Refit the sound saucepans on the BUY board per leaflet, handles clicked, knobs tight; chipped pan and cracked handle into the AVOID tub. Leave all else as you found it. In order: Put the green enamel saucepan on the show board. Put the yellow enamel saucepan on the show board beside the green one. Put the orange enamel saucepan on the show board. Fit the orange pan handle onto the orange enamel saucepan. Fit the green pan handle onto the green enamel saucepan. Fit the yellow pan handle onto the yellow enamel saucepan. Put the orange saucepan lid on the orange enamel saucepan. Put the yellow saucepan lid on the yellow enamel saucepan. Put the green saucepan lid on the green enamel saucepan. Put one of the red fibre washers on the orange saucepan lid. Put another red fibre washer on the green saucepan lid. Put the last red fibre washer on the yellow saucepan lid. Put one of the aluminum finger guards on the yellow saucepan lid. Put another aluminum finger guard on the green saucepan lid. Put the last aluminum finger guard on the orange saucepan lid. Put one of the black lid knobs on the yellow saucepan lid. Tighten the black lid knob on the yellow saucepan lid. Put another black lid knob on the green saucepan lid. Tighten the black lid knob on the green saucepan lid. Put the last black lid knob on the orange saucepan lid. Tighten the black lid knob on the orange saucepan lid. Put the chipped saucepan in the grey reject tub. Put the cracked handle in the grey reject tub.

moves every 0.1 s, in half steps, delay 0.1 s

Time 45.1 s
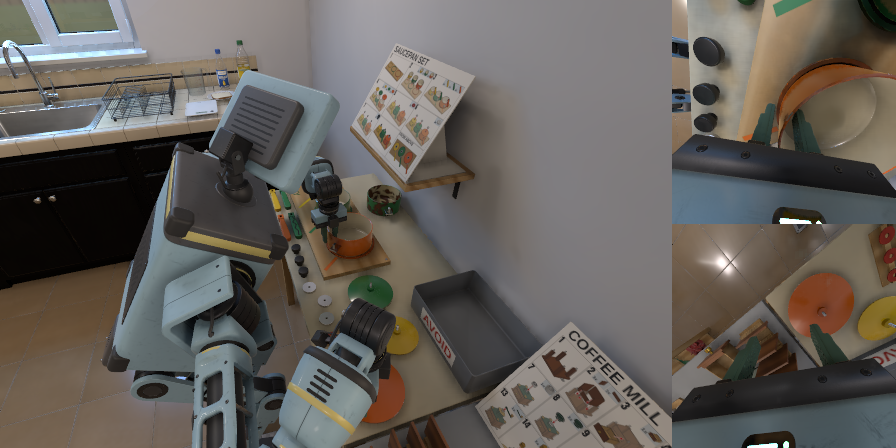C538 R513671334500600500510500599070e467640277 L494688480501600500591499542026e456646546

L423458503500500503500
L406500505e455494528
L425520504
L456522503500500503500
L482514501
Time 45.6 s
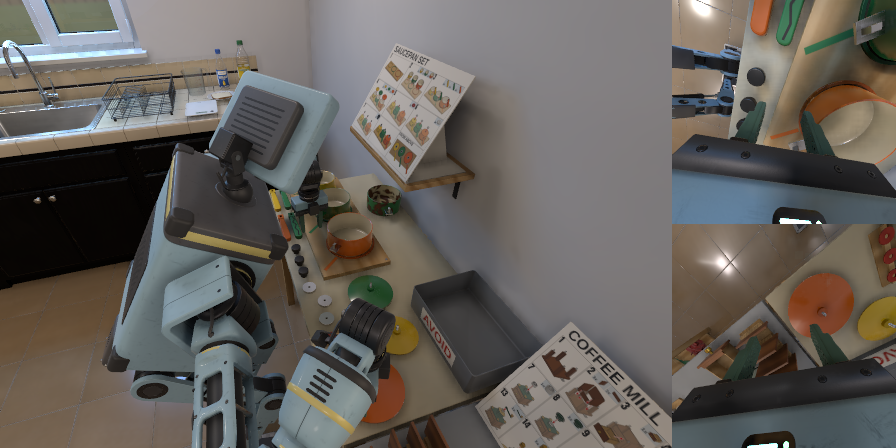C538 R513671334500600500510500599070e467640277 L477685481500600501591500542050e447644551

hold
hold
hold
B498503500
B495508500
B491514500
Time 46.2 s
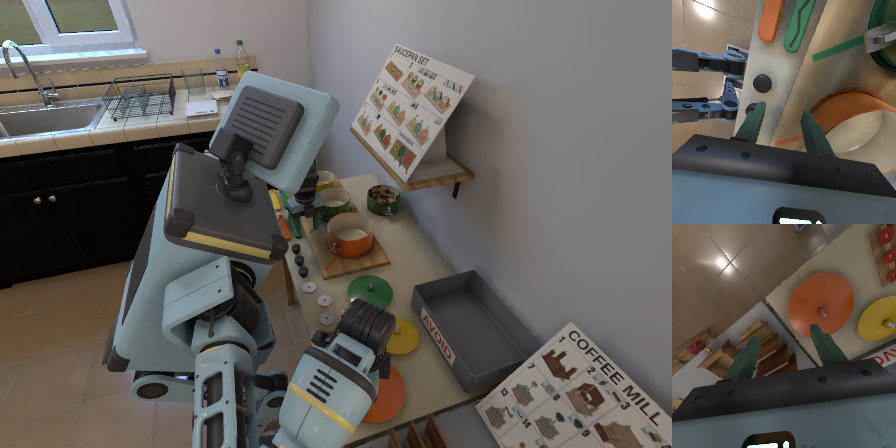C538 R513671334500600500510500599070e466640278 L475686482499600501591501542050e446644552

B487520500
B484526500
B482530500
B480532501
B479534501
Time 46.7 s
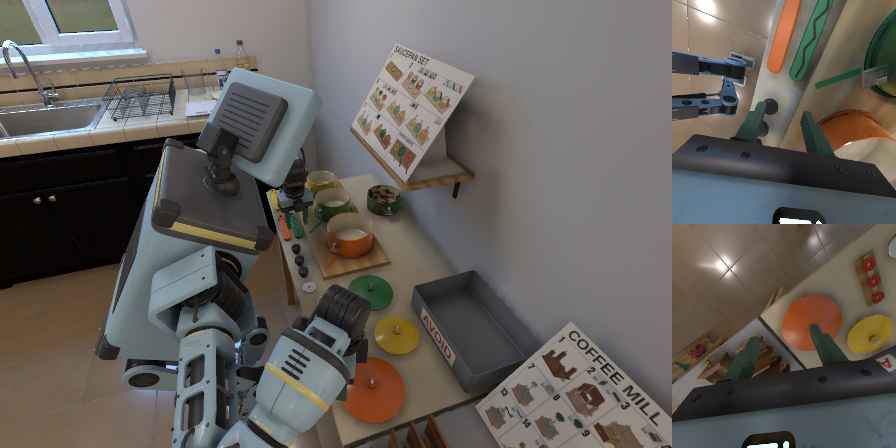C538 R499671346500600500510500599070e453640289 L461686493499600501591501542050e433644563

L499500499 B479534500
B479533500
B480532500
B482529500
B485525500
